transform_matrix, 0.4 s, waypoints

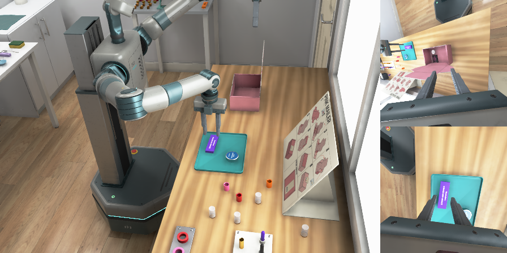R 547 -329 73, 0 0 -100, 100 -8 0, 46. L 690 252 316, 1 -47 -88, -1 88 -47, 46. Base. Camera 787 -1622 1104, -20 77 -60, 98 19 -8
right matrix: 0.084 0.997 0.002 0.547 0.997 -0.084 -0.002 -0.329 -0.002 0.002 -1.000 0.073; gripper: 0.046
left matrix: -1.000 -0.009 0.005 0.690 -0.011 0.884 -0.466 0.252 0.000 -0.467 -0.885 0.316; gripper: 0.046
base: 0.000 0.000 0.000

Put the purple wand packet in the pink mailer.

right matrix: 0.083 0.997 0.002 0.547 0.997 -0.083 -0.002 -0.332 -0.002 0.002 -1.000 0.017; gripper: 0.052
